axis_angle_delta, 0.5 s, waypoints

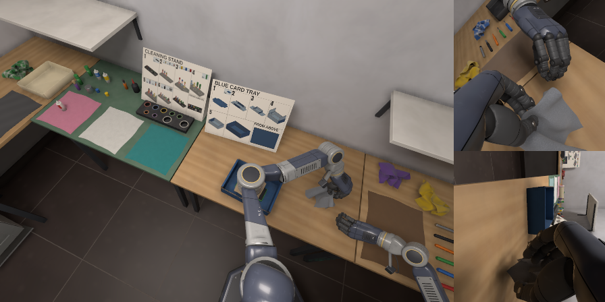R 447 -105 97, 64 29 -71, -36 93 5, 33, tips 15 23 124, 21 72 125, 4 71 125, -13 71 121, -28 73 109. L 514 -3 167, -1 0 -100, 18 98 0, 0, tips 15 -44 122, 21 -57 125, 4 -55 124, -13 -52 122, -27 -54 109. Base. Camera 61 334 1004, 48 15 -86, 37 -93 5

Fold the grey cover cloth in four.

right position: 1.0 4.6 -1.7; rotation: 0.04 -0.59 0.80 13.4; gripper: 3.0; thumb: 0.0 0.1 0.0; index: 0.0 -0.3 0.0; middle: 0.0 -0.2 0.0; ring: 0.0 0.0 0.0; little: 0.0 0.0 0.0
left position: 0.0 0.0 0.0; thumb: 0.2 -1.2 -0.5; index: -0.1 1.0 -0.4; middle: 0.0 0.2 -0.1; ring: 0.0 0.0 0.0; little: 0.0 0.0 0.0
base: 0.0 0.0 0.0
